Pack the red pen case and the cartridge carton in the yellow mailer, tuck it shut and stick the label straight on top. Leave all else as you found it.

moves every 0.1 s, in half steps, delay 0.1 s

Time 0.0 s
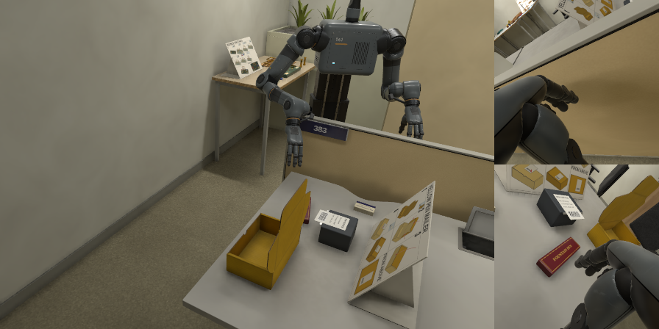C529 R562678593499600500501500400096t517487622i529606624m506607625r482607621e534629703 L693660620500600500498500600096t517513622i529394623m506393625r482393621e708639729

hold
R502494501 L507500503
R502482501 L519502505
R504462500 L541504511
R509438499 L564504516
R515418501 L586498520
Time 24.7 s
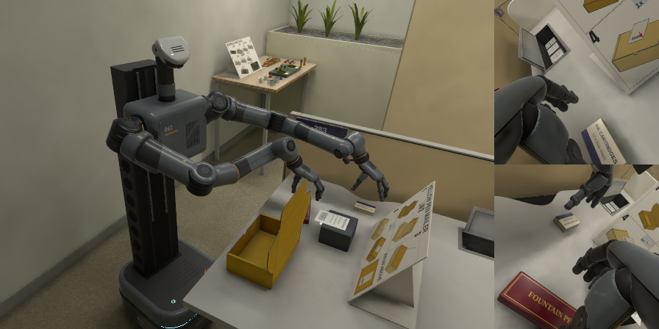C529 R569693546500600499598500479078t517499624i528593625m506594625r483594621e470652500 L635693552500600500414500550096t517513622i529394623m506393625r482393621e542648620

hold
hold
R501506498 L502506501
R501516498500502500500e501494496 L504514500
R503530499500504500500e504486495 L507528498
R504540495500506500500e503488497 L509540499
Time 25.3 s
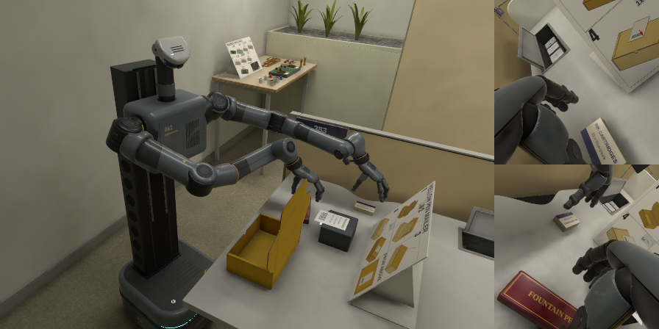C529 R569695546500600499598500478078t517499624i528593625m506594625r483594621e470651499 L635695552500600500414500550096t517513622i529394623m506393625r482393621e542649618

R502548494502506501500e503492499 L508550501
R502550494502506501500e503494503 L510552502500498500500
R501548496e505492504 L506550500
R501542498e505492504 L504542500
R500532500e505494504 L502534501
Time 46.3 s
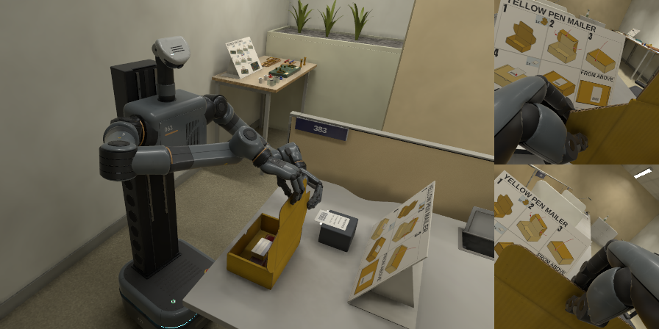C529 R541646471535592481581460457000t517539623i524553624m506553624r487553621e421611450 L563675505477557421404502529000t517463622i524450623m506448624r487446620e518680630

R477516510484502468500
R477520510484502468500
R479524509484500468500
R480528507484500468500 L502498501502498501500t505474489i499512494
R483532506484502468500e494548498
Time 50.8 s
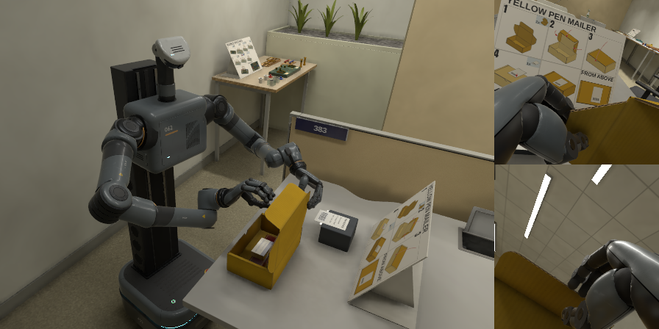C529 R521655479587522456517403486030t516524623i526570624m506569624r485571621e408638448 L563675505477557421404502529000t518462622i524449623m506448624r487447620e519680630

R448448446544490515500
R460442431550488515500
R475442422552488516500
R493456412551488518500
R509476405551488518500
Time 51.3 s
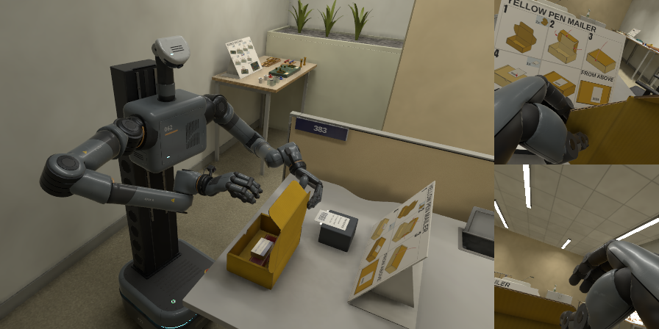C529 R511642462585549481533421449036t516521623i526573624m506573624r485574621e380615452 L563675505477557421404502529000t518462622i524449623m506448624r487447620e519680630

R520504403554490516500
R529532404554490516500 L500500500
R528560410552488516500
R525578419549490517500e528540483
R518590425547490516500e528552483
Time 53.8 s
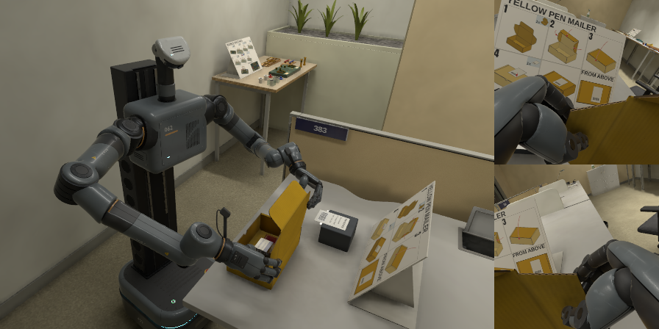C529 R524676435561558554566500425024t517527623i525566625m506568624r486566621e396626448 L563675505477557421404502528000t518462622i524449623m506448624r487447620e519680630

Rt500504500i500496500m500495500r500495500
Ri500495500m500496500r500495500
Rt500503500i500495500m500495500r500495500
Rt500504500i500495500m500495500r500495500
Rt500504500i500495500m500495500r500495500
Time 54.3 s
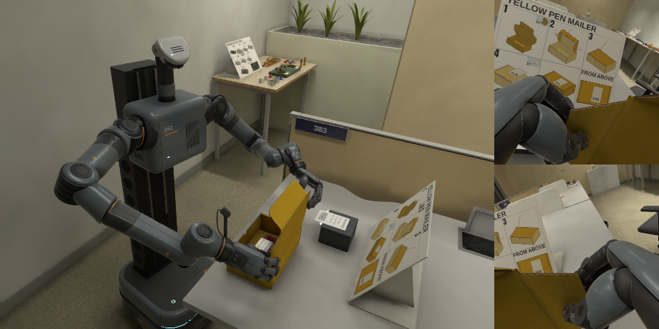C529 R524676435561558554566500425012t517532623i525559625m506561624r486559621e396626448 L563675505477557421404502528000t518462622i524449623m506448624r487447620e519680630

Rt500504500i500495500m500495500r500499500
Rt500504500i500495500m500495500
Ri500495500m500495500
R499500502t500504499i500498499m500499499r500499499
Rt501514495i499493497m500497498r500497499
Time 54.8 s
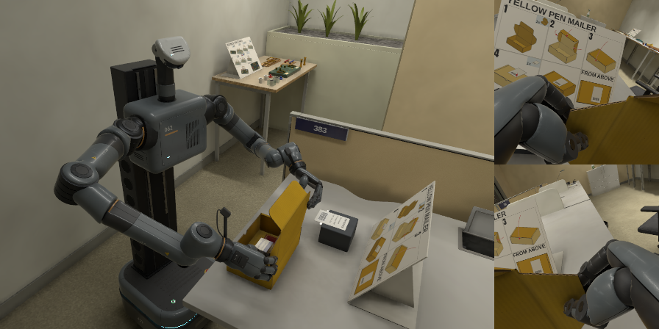C529 R524675434561558554566500425002t517536624i524553625m506555625r487557621e396626448 L563675505477557421404502528000t518462622i524449623m506448624r487447620e519680630

Rt503524490i499488494m500494496r500497499
Rt504526488i499486493m500492496r500496499
Rt504527487i499485493m500491496r500495498
Rt504527487
Ri499485492
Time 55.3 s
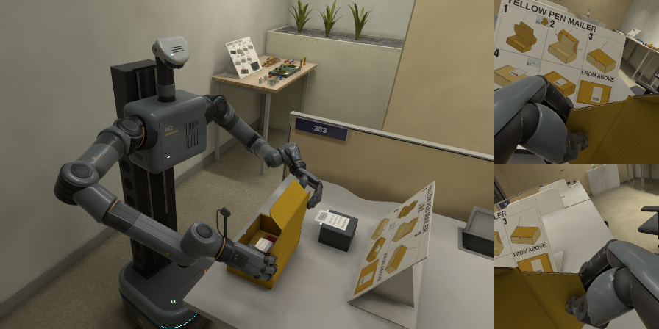C529 R524676435561558554567500425000t516539623i524552624m506554624r487556621e396626448 L563675505477557421404502528000t518462622i524449623m506448624r487447620e519680630

Rm500491495
Rt505527487
Rt504525488i499486493m500492496r500496499 Lt504477490
R497498501500502500500t504522490i499487494m500493496r500497499 L497500501500496500500t503480492i499512494m500507496r500502499
R497498501500506500500t504520491i499488495 L495500502500490500500t503482493i499511495
R494498504500510500500t504519492i499489495m500494497 L490500505502484501500t503483494i499510496m500506497
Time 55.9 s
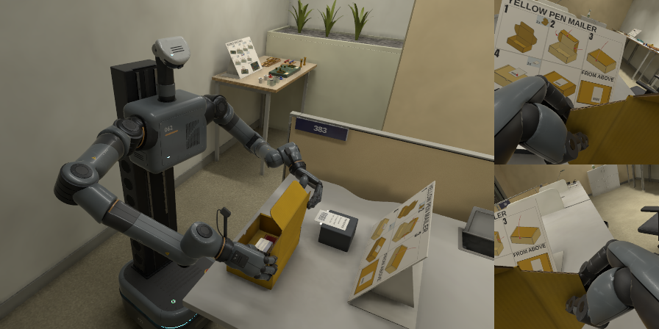C529 R524676435561558554566500425000t517539622i524552624m506554624r487556621e395626448 L563675505479557420404502526000t517463622i524449623m506448624r487447620e517681630

R491498507503512499500t503518492i499490495 L487500506502476501500t503484494i499509496
R487498510503516499500t503517493 L483500506500470500500t503485494r500502499
R484498513500520500500i499491496 L478500507499468502500e464532476
R485498518500520500500t503517494e473514504 L476500506499468502500t502486495i499508497m500506497e468526473
R488500521500522500500r500497499 L473500503500470500500
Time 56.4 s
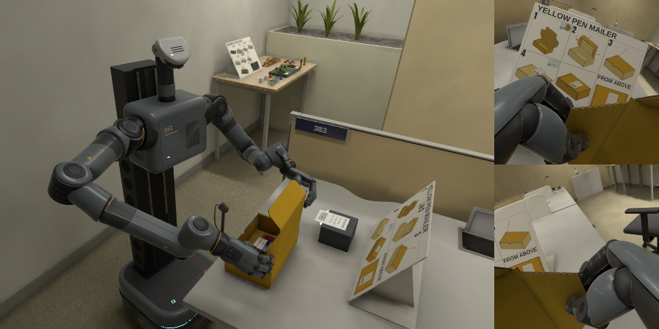C529 R521675437569558544554499416000t517538622i524552624m506554624r487556621e389627449 L559675507499557418400501502000t517463622i524449623m506448624r487446620e509689624

R488502525502524501500 L473500498500472500500t503486495
R489500528503526499500e485526505 L471500493500472500500
R492500531501528498500e492530503 L470500488499472502500
R497500535501528498500t503515494m500495497e504532501 L470502484499472502500r500502499
R501500537502528501500e513538501 L471502480500472500500
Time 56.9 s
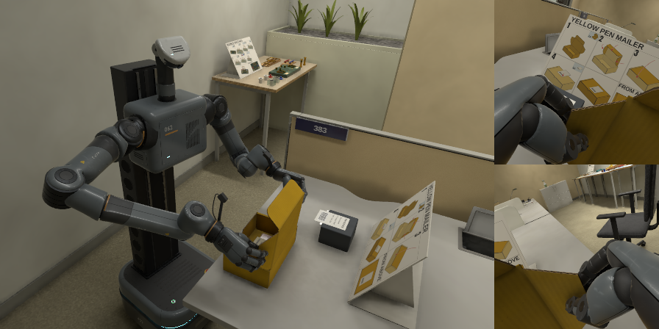C529 R518675441578558525532499405000t517539623i524553624m506554624r487555620e385633450 L553675507521557421403500475000t518463622i524448624m506449624r487448619e502695614

R503502536502526501500e519544501 L474502479500474500500t502487496i499510496m500504498r500499501
R506502534501524498500e525546501 L474502477500476500500
R508502535499524497500i499488495m500497499e531554503 L475502475498476499500
R510504534500522496500i499489496e531564508 L476504474497480497500t501487495i499510496r500501500
R510504534498516493500e527570515 L478506474498484495500
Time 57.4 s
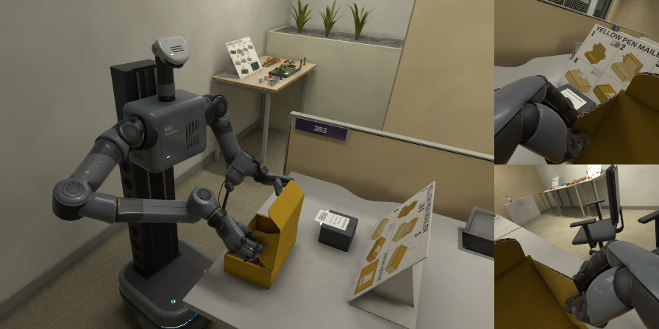C529 R518675449583556503504499400000t518539623i524556625m506553623r487553620e391646451 L547675503543556429414501449000t519463623i524446625m506449623r487448620e498696601

R508508535497512490500e522572521 L475510475495488492500e504496478
R505514536494510487500e513574527 L473514477492492488500e507496492
R500518534493506480500t499514494i499484494e502576535 L472520483489494483500e500500504
R495524535490504475500e490576543 L471526487487496478500t499488496r500501500
R491530533487502472500t499516494e481574549 L469532490484498475500t499486495
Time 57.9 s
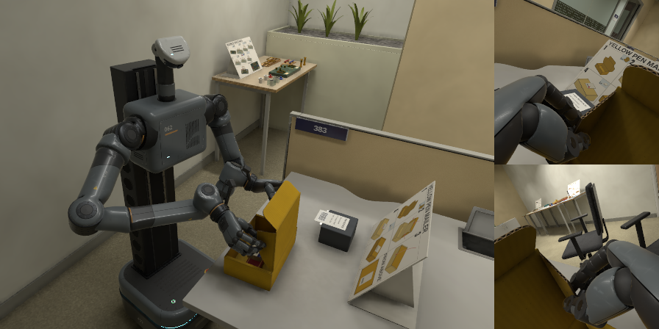C529 R516678454590543487490492401002t520539623i525560626m506556624r487553620e392665459 L542677502560542432423508437001t520462622i524443626m506447624r487449620e497696600

R490532531486500469500e476566551 L471536493484502475500
R488534525487496472500e468560554 L475540497486504475500
R490532520489492474500e462570575 L480540501487506478500
R492526514491490479500e460580598 L487536506492508482500
R490522505492492488500e465572609 L495532507496510488500
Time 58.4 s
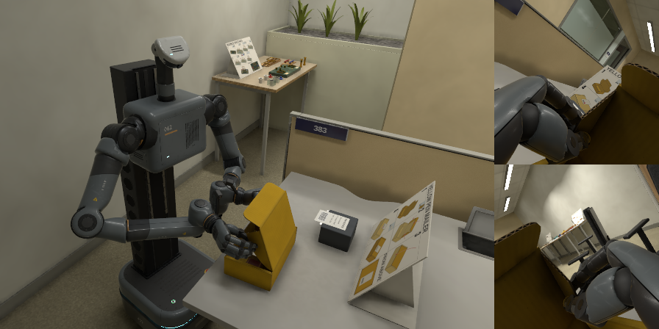C529 R512683457596519482485484403002t519540623i525561626m506556624r487553620e383684478 L536682504568518429427517434001t520461622i524442626m506446625r487450620e498697607

R492518499493492495500e473546586 L500524506498508493500
R496512500494492498500e485526554 L502518505501506498500
R501508503e493512525 L504514500
L503512497504504501500
Rt502515493i499484494
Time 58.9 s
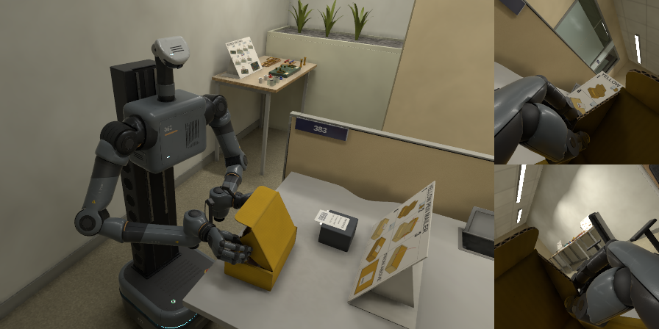C529 R509686456598513484486480403000t518540623i525559626m506555624r487553620e379691491 L536685506567512427426519436000t519461622i524444626m506447625r487450620e499696610

hold
Rt502511496i499488496m500497499
Rt500504499i500496499m500499500
Rt499500500i500501500m500501500r500501500
Rt500499500i500501500m500502500r500502500
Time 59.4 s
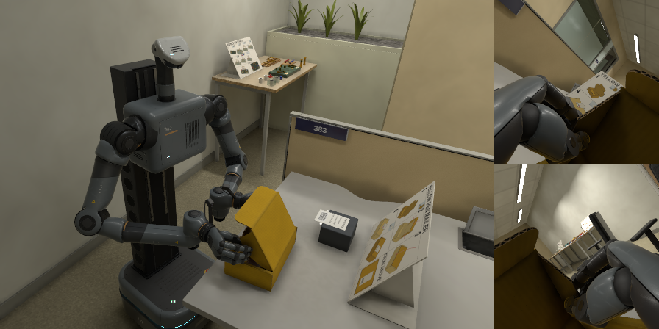C529 R509686456598513484487480403002t518539623i525560626m506555624r487554620e379691491 L536685506567512426426520436000t519461622i524444626m506447625r487450620e499696610

Rt500498500i500501500m500502500r500503500
Rt500498500i500501500m500503500r500503500
Rt500494500i501505499m500506500r499506500
Rt499490500i501509498m500509500r499510501
Rt499491501i501507498r499509501
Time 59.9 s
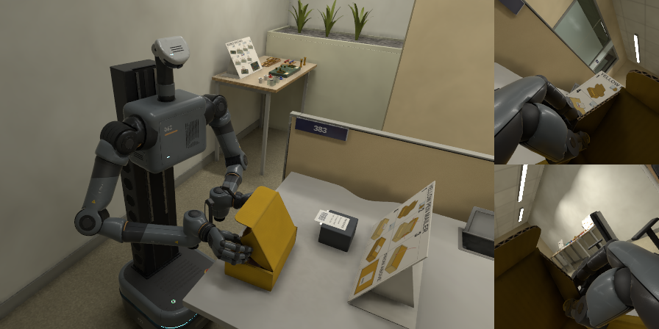C529 R510686457598514485488480403016t518533623i525567625m506562624r486561620e379691491 L536685506567512426426520436000t519461622i524444626m506447625r487450620e499696610

Ri500504498m500505500
Ri500500499 Lt501487495i499512495m500505498r500501500
Rt500499500m500501501
Ri500497500m500501501
hold
Ri500496500
R496502499i500495500m500499499
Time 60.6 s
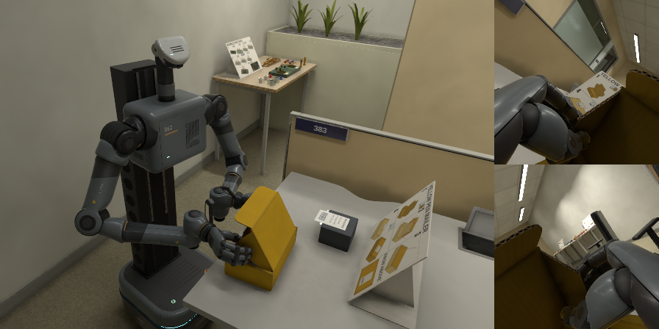C529 R510686457598514485488480403026t517527623i526570624m506568625r486567621e380691491 L536685506567512426426520436000t520461622i524444625m506447625r487450620e499696610

R487500499
R475498499i500495500m500499500e475496514
R463494496499498504500t500496500i500500501m500504500r500504500e462494520
R454484486496494511500t500490500i501508500m500509500r499510500e449488521
R446470473491490518500t500486500i501515500m500514500r499513500e440478517
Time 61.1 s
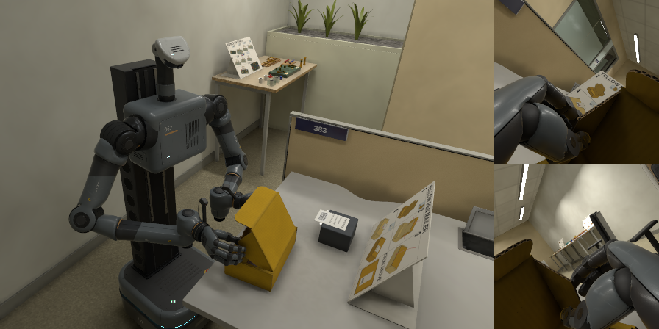C529 R502684456598518487491479403031t517523624i526570625m506571624r485571621e371689495 L536685506567512426426520436000t520461622i524444625m506447625r487450620e499696610

R449452461487482529500t500485500i502516500m500515500r499514500e439456487
R460432454481476538500r499510500e440424438
R480418458479472543500t500494500e455386395
R500412466478470547500e475354377
R521412485479470550500e503342381
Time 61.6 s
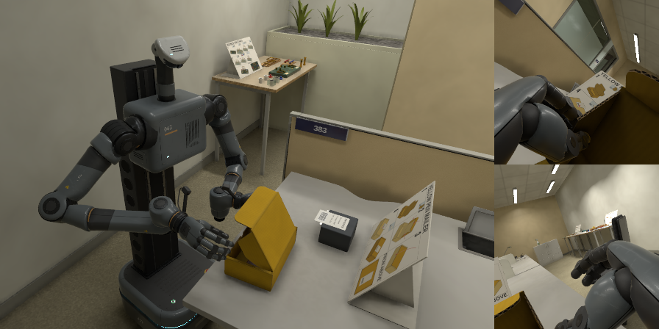C529 R493666446587549503523465409062t517508624i527585625m506586624r484586621e358664476 L536685506567512426426520436000t520461622i524444625m506447625r487450620e499696610

R537418504479470548500e529336398
R549430519481472544500e548356420
R552440526480476541500e562396440
R552452537480478541500e581452450
R556462549481474544500e606502453
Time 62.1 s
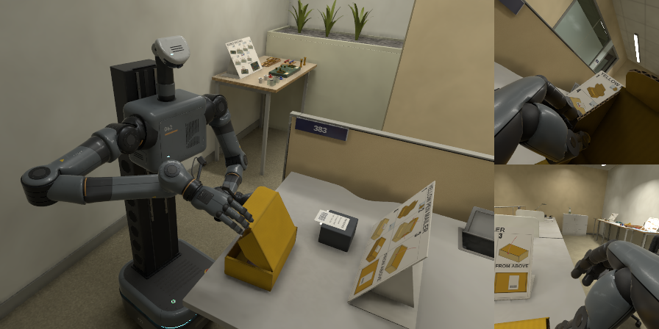C529 R504649451558581508558466426062t517507624i527586625m506586624r484586621e372634455 L536685506567512426426520436000t520461622i524444625m506447625r487450620e499696610

R562474562480472546500e632520457
R564488572478470547500e644504466
R559502576478468545500
R547512567480472541500
R533520553483478534500
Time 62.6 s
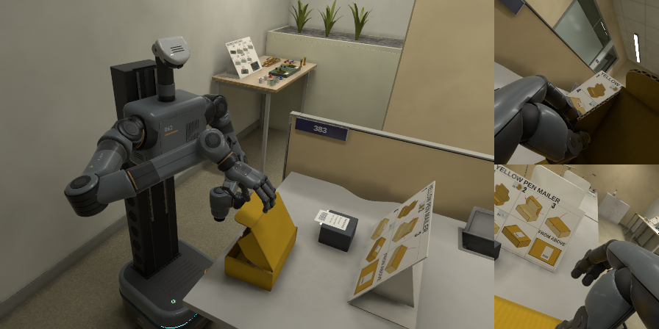C529 R518648470515599500587487453062t517507624i527586625m506586624r484586621e407634448 L536685506567513426426520436000t520461622i524444625m506447625r487450620e499696610

R521520534489486524500
R511514517495492513500
R505506504
hold
hold
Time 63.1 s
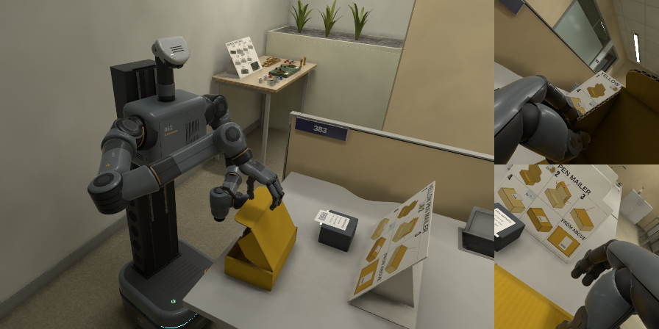C529 R520651474506600497590493458062t517507624i527586625m506586624r484586621e416633448 L536685506567513426426520436000t520461622i524444625m506447625r487450620e499696610

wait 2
R503502499 Lt500486494i499511496m500505497r500501500
hold
R503502499
hold
R501502498
hold
R501502498t500502500r500498500 Lt501479490i499515493m500508496r500502499
R501506498t500508500i500497500m500498500 Lt503471484i498521490m500511494r500503499
R500512500t500502500i500500499m500499500 Lt503470483
R500522500i500499500m500499500 Lt503469483i498522490m500512494
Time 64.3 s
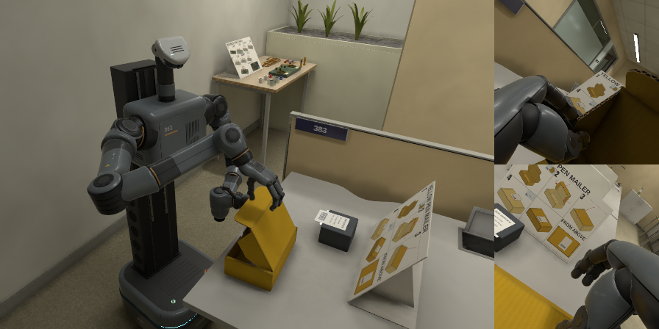C529 R520653473506600497590493458056t517512624i527584625m506585624r484584621e416634448 L536685506567513427426520436000t520461622i524444625m506447624r487452620e499696610

R497530501m500499500 Lr500503499
R497536503
R495540502m500500501r500498500
R495540502t500506500i500497500m500499500
R496538500t501516499i499492500m500496500r500496500
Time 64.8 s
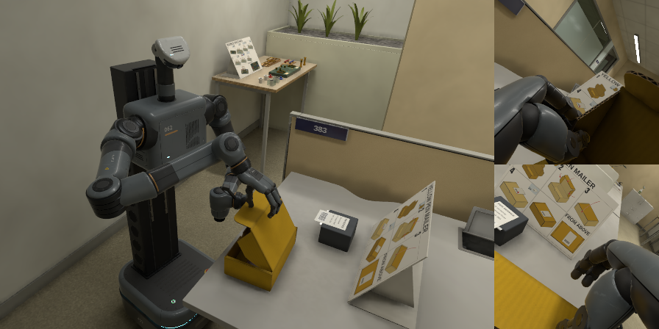C529 R519661474506600497590493458057t517510624i527584625m506585625r484583621e413638449 L536685506567513427426520436000t520461622i524445625m506447625r487452620e499696610

R498536499t502528495i499485498m500491498
R503532499499500497500t502529493i499484497m500490498r500495500
R505524498497500492500t500495500i500502500m500497500
R505522498495500490500t500490502i500504501m500499501r500497500 Lt502480492i499514495m500508497r500502499
R505522498494500487500t500488502m500499501r500497500 Lt500496499i500502499m500501499r500501500
